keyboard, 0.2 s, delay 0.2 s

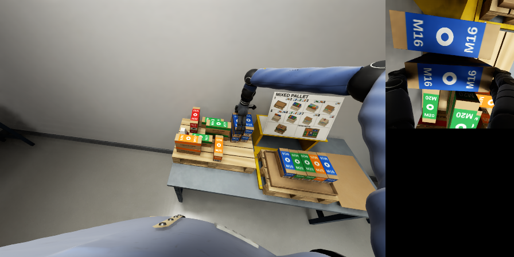R 334 746 691, 0 100 0, -8 0 -100, 152, tips 0 -99 172, 15 99 173, -15 98 172. Base. Camera 996, 0 77 64, 100 0 0

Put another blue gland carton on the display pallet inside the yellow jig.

> d1 r43 s3
